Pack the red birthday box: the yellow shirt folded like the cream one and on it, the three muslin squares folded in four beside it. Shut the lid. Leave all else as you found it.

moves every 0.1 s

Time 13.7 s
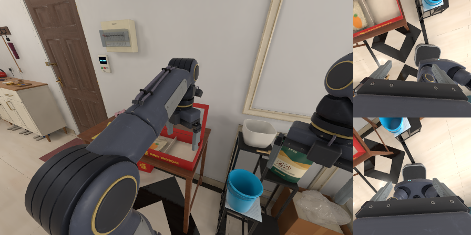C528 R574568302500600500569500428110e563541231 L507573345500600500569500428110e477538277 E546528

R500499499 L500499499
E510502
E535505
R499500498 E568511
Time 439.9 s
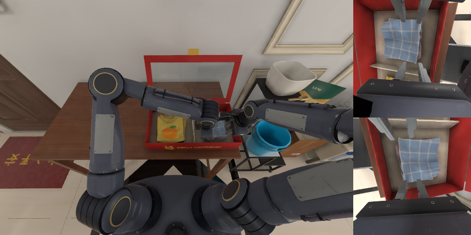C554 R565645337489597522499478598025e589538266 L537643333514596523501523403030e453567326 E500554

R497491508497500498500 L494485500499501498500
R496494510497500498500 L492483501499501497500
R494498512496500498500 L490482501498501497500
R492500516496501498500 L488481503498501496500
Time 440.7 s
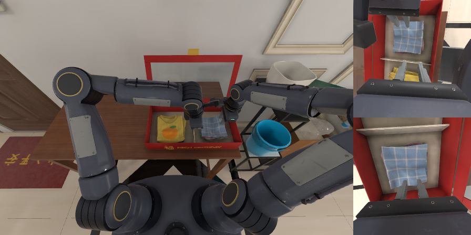C554 R560644351496599509499491600025e593545285 L527628336526595518501519402030e434563321 E500554

R492504516496500498500 L481480506499501494500e470503492
R495506510496500498500 L481481506499501494500
R498507505497500498500 L483481505499501494500
R500510502 L484483505499501494500
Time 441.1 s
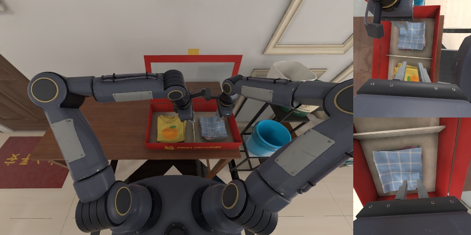C554 R558646356498600503499497600025e593550294 L519619338535592516501517401030e422563317 E500554

R500512500499500499500 L486485504499501494500
R500514500 L487487504500501495500
R501514501499500499500 L488489504500501496500
R502513500 L490490503500501496500
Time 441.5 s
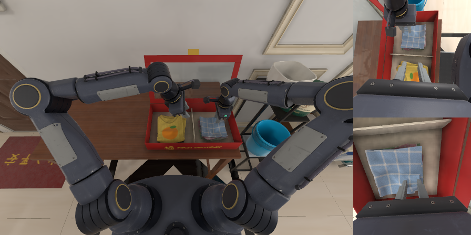C554 R558652356500600501499499600025e593552299 L514614341542589515500516401030e413565313 E500554

R501511500 L491491503499500496500
R502510499 L492492502500500497500
R502509499 L493494502500501498500
R501505499499500500500 L496496500
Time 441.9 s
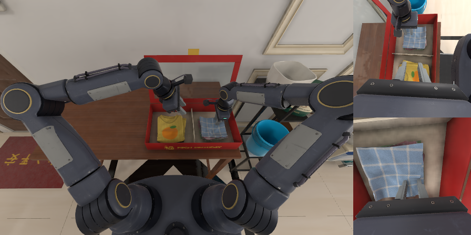C554 R559657357500600501499499600025e593554301 L510610342546587514500516401030e409566311 E500554

R500502499 L498498500500500499500e498505502
hold
L500500499
hold
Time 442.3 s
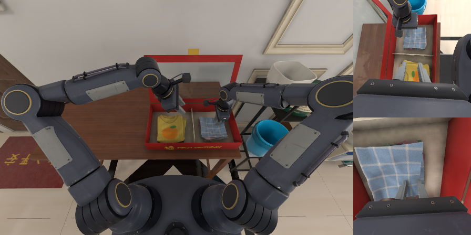C554 R559658357500600500499500600025e594555301 L510610342547587514501516401030e408567311 E500554

hold
R500495499 L497496501500500499500
R500490499500501500500 L495492502500500497500
R500487499 L494489503499500496500
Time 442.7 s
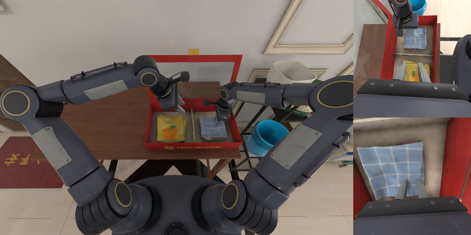C554 R559656356500600500499500600025e593554300 L509609343549586514501516401030e407568310 E500554

R500486499 L494488504499501496500
R500485500 L493487505500501495500
R500484499 L493486505500501494500
R500481498 L492484507499501494500
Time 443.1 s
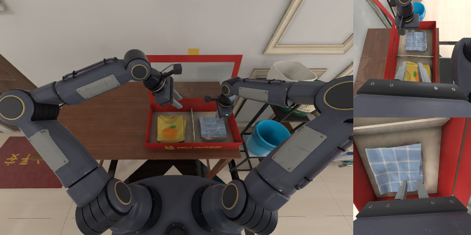C554 R559650356500600500499500600025e593551297 L506603345555582513501515401030e403570309 E500554

R502480496 L492482509499501493500
R503479493 L491480510500501492500
R504477490500501501500 L491479511500501492500e492514503
R505475487 L491477513500501491500
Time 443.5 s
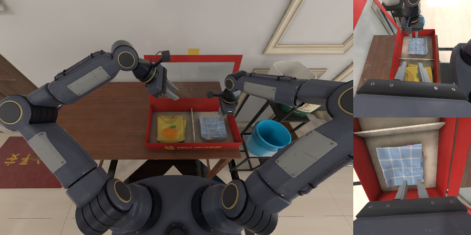C554 R560641354499600500500500600025e593547291 L502595350564576511501514401030e399575309 E500554

R507475484500500502500 L492476515500501491500
R509476482 L492476517500501491500
R509475481500500501500 L493475519500501491500
R509477481500502500500 L494477519500501491500
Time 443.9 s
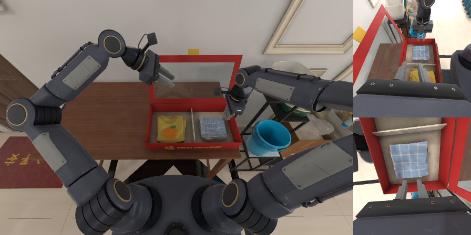C554 R564630347497600501500499600025e592542279 L499585358574566510501514401030e398580311 E500554

R510479482500505500500 L496479519500501491500
R510481483500507500500 L497481520500501492500
R510483483499508499500 L499484520500501493500
R510485484499508499500 L500487519500501494500
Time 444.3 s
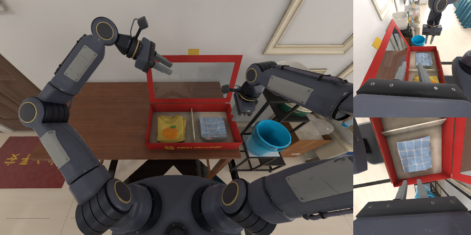C554 R568622340498600501509500600025e588537268 L497577366581557508501513401030e401583315 E500554

R510486485500508499500 L501488518500500495500e512507513
R509488486500507499500 L501490516500500496500e512505512
R508490487500505499500 L502492514500500496500
R507491488500505499500 L502493514499500497500
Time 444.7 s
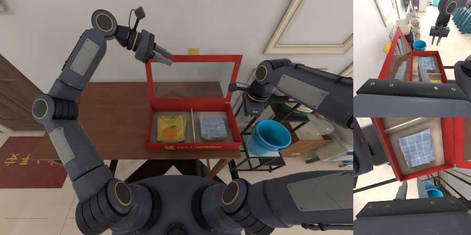C554 R572617334499600501519499598025e584535260 L498573374585552507501513401030e405585320 E500554

R507492489500504499500 L501494512499500497500
R506493490500504500500 L502495511
R505495492499503500500 L502496509500500498500
R504497495499502500500 L502497505
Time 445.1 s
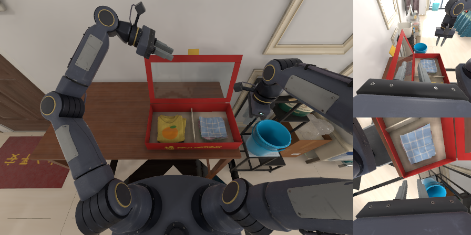C554 R575614330500600501525499597025e582534255 L499571379587549506501512401030e409585323 E500554

R501499498500501500500
R500499498
hold
L500499499501500500503
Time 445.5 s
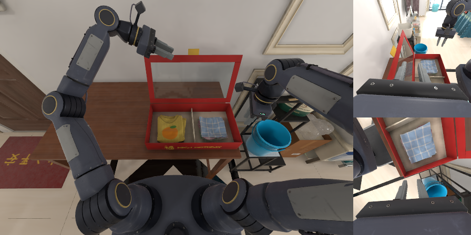C554 R575614330500600501526499597025e581534254 L499570380587549506501511401030e410585323 E500554

L501499503501500501500
L503498507501500502500
L506498510501500503500
L507498512501499504500
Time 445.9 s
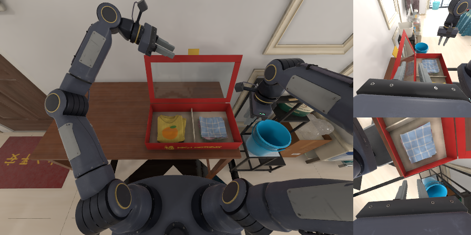C554 R575614330500600500526500597025e581534254 L500570383586551507500513401033e413583324 E500554

L509499515502499505500
L511499517502499505500
L513499519503499506500
L514499519503498507500
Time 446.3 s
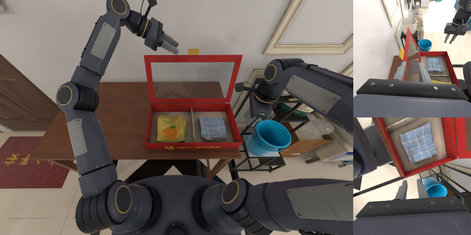C554 R575614330500600500526499597025e581534254 L504570389582556509501515401033e424579327 E500554

L514501516503498507500
L514502515503498507500
L512504513502499506500
L511504510502499505500
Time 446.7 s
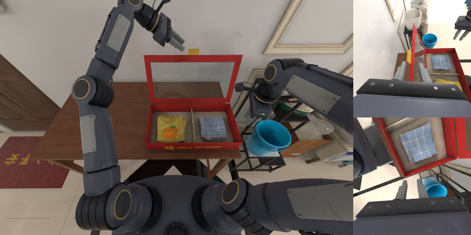C554 R575614330500600500526500597025e581534254 L510571397575564513501519402033e438575329 E500554

L509504507502499504500
L507502505502499503500
L503501503501499502500
hold
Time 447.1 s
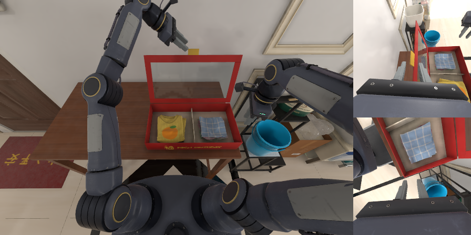C554 R575614330500600500526500597025e581534254 L513573400572568515501521402033e444574330 E500554

hold
hold
L501500498500500500497
L502501499
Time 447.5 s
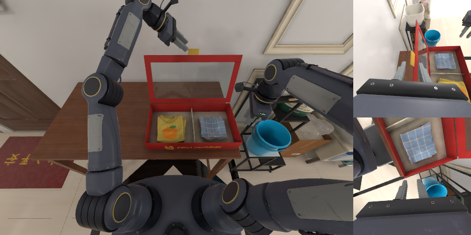C554 R575614330500600500526500597025e581534254 L514573400572568515501521402031e445573330 E500554

L504503500
L504504500
L504504499
L503503499
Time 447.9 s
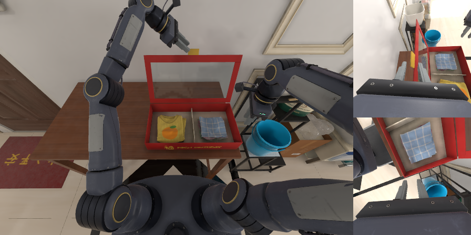C554 R575614330500600500526500597025e581534254 L516575401572568515501521402030e445574330 E500554

L503503500
L504503500
L504503499
L503503499
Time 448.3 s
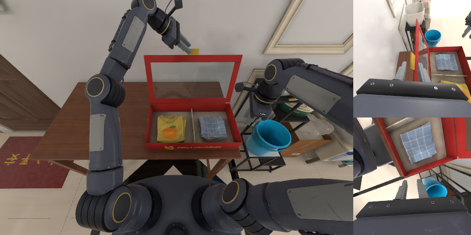C554 R575614330500600500526500597025e581534254 L517576401572568515501521402030e446575331 E500554

L503503500
L504503500
L504503499
L503504499
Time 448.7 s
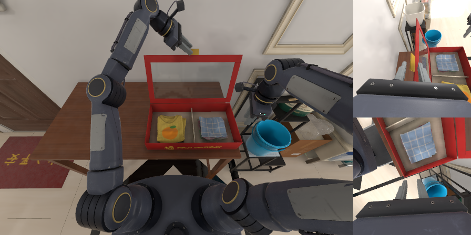C554 R575614330500600500526500597025e581534254 L519578401572568515501521402030e446576331 E500554

L503504499
L504503500
L504503500
L503502499
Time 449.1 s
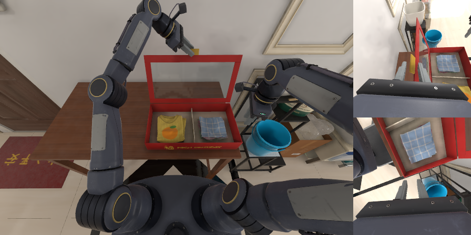C554 R575614330500600500526500597025e581534254 L521580402572568515501521402030e447577332 E500554

L500501499
hold
hold
hold
L500498496500501500494
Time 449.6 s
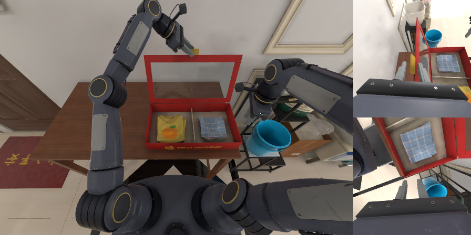C554 R575614330500600500526500597025e581534254 L521580402572568515501521402030e446577332 E500554

L500498494501501500500e497503501
L499497493e493503501
L499497492
L499496491501500500500
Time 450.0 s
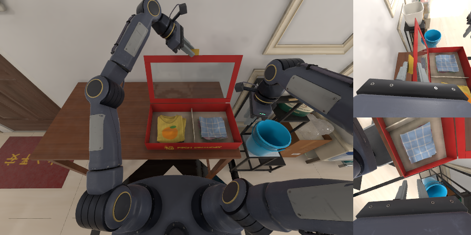C554 R575614330500600500526500597025e581534254 L521579399572568515500522402024e444578332 E500554

L499497490
L499496489501500500500
L499496487501500500500
L500496486502500500500
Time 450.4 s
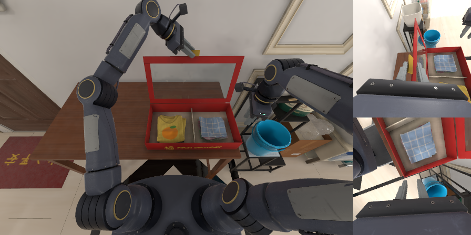C554 R575614330500600500526500597025e581534254 L521578395572568517500524403024e438577331 E500554

L500497485
L499498484501500500500
L499498485501500500500
L499498486501500500500
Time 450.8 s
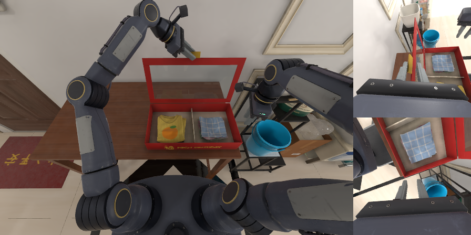C554 R575614330500600500526500597025e581534254 L521577389572567518501526403024e432576329 E500554

L500498486501501500500
L500498487
L500498488501500500500e493502498
L499499490
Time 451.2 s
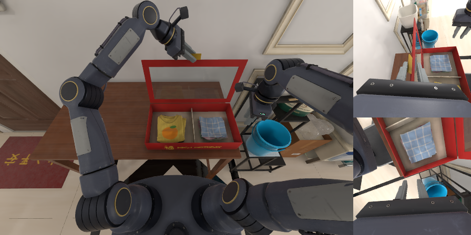C554 R575614330500600500526500597025e581533254 L521577384572567519500527404024e428575327 E500554

L499499492
L500499493
L500499493501500500500
hold
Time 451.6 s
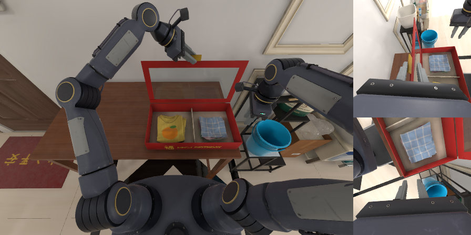C554 R575614330500600500526500597025e581534254 L521577381572567519500527404024e426575326 E500554

hold
hold
L500499496500500500492
L500499494
L499499493
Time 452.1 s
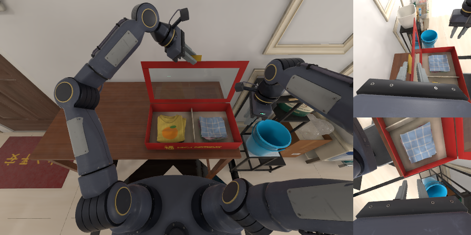C554 R575614330500600500526500597025e581534254 L521576380572567520501528404024e426574326 E500554

L499500493
L499500491
L500500491501500499500
L500500490
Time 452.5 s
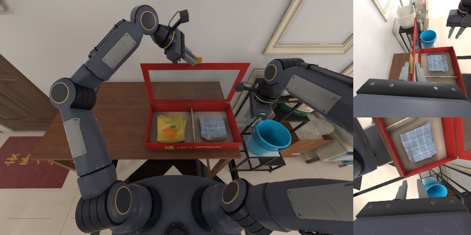C554 R575614330500600500526500597025e581534254 L521577378572567520501528404016e423574324 E500554

L499500489
L499500488
L500500487
L500501486502501500500
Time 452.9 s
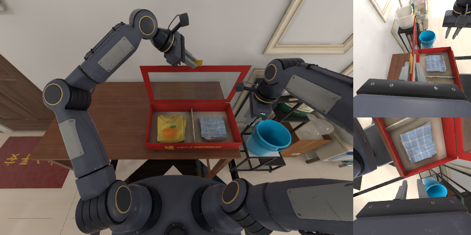C554 R575614330500600500526500597025e581534254 L521577373572566520501529404016e420573323 E500554

L499501485
L499501484502500500500
L500502484503500500500e491500495
L500503484503500500500
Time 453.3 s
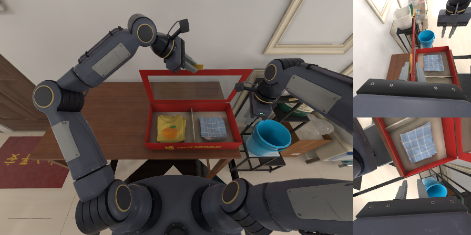C554 R575614330500600500526500597025e581534254 L521578367572566522500532405016e416572320 E500554

L500504483503500500500
L500504483503500500500
L499504484503500500500
L499504485502500500500
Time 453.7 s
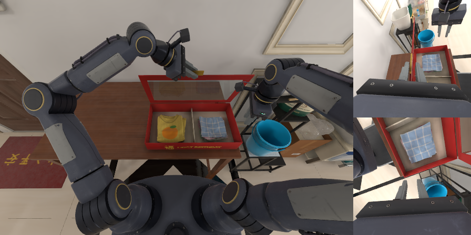C554 R575614330500600500526500597025e581534254 L521580360572564526501537407016e412571316 E500554

L500503485502500500500
L500504486503500500500
L500504487503501500500
L499504489503500500500e494501497
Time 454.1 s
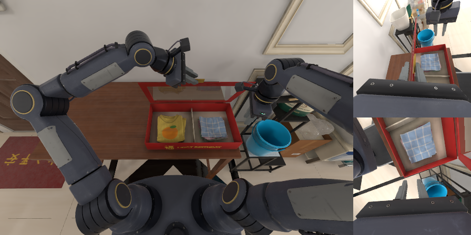C554 R575614330500600500526500597025e581534254 L521582354572563528500540408016e409569313 E500554

L500504490503500500500e495500497
L500504490503500500500
L500503491503500500500
L500502492502500500500
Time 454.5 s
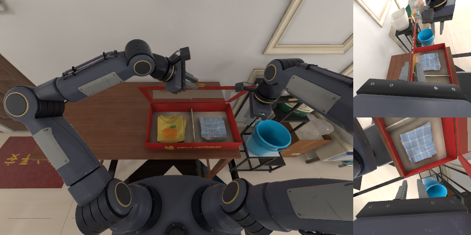C554 R575614330500600500526500597025e581534255 L521584351572562531501544410016e407569311 E500554

L499502493502500500500
L499503494502500500500
L500502495502500500500
L500501496
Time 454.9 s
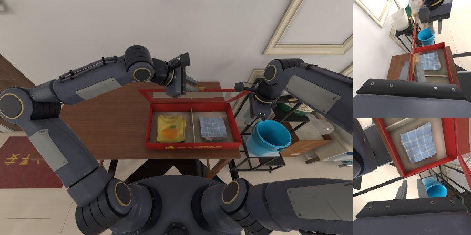C554 R575614330500600500526500597025e581534255 L521585348572561533501547412016e406568309 E500554

hold
hold
hold
L500499500
L500499501 B499500500
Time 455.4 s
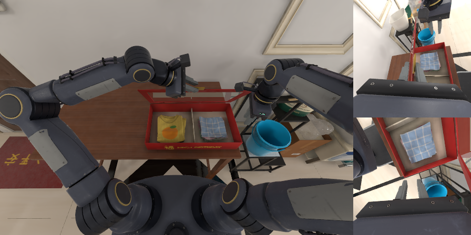C554 R575614330500600500526500597025e581534255 L521585348572561533501547412016e406568309 E500554

L500499502 B497500500
L500499502 B496500500
L501499503 B495501500
L501500506 B493501500
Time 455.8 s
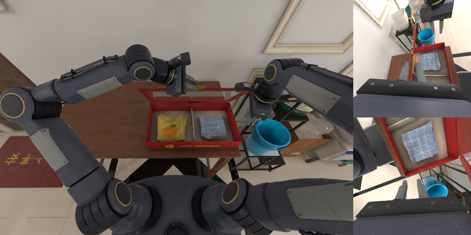C554 R575614330500600500526500597025e581534255 L522585350572561533501547412016e406568310 E500554

L500500507 B492501500
L500499507 B491501500
L501499510 B490501501
L501499511 B489501501
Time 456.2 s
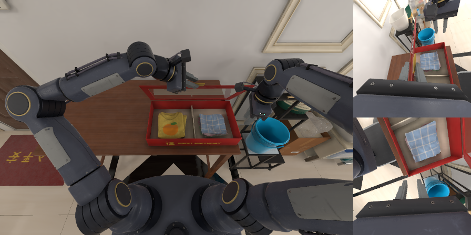C554 R575614330500600500526500597025e581534255 L522585354572561533501547412016e407569313 E500554

L501499511 B488501500
L501499511 B487501500
L501499513e505508509 B486501500
L501500514 B485501500
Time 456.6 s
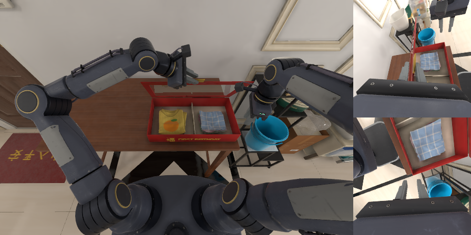C554 R575614330500600500526500597025e581533255 L523585360572561533501547412016e409571316 E500554

L501500514 B484501501
L501499515 B484501501
L501499516 B484502500
L502499515 B484502500
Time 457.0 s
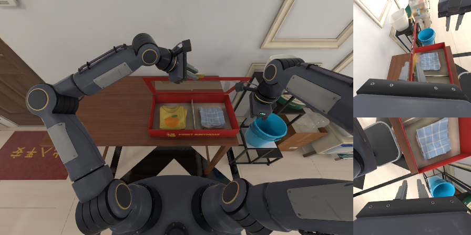C554 R575614330500600500526500597025e581534255 L523585367572561533500547412016e412573319 E500554

L501499516 B483501501
L501499515 B483501501
L502499516 B483501500
L501499516 B483502500
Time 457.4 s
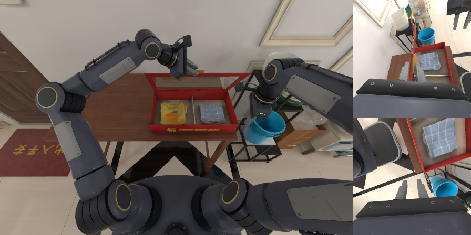C554 R575614330500600500526500597025e581534255 L524585374572561533500547412016e415575322 E500554

L501499516 B483502500
L501499515 B484501501
L501500515e509508509 B484501501
L502500514 B484501500
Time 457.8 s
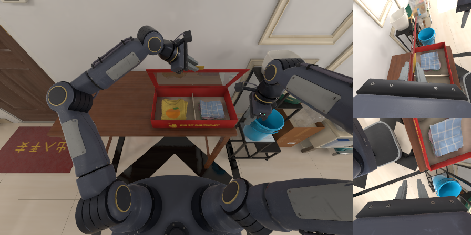C554 R575614330500600500526500597025e581534254 L524585381572561533500547412016e419577324 E500554

L501499512 B486501500
L501499512 B487501501
L501500513500500500500 B487502500
L501499511 B488502500
